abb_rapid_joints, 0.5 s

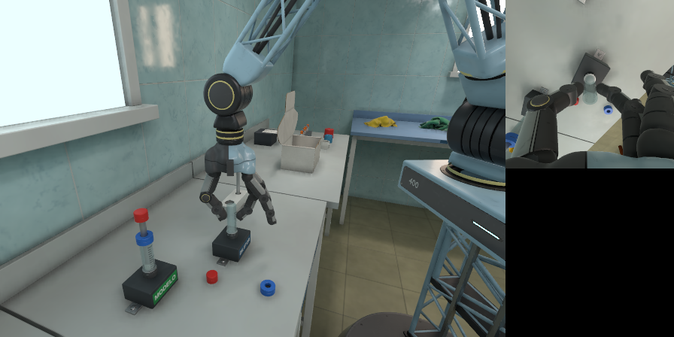R joints -15 30 -24 117 19 37 158, 631 -43 110, 0 0 -100, -100 -1 0, 21, tips 0 -23 175, 30 96 176, 0 22 178, -30 95 176. Torso joints 498. Camera 621 522 440, -7 -93 -36, -100 6 1
MoveAbsJ [-15.0,30.0,-23.5,116.8,19.0,37.0,158.3], vmax, fine, tool0;
g_MoveTo 21.0;
Set_thumb [0.0,-22.8,175.4];
Set_index [30.3,96.3,175.6];
Set_middle [0.0,21.5,178.5];
Set_ring [-30.3,94.6,176.2];
Set_torso [497.8];

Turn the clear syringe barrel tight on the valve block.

MoveAbsJ [-16.5,27.4,-25.3,116.2,17.4,40.1,159.7], vmax, fine, tool0;
g_MoveTo 36.5;
Set_thumb [0.0,-30.7,176.2];
Set_index [30.3,114.4,165.0];
Set_middle [0.0,28.8,177.3];
Set_ring [-30.3,113.1,166.5];
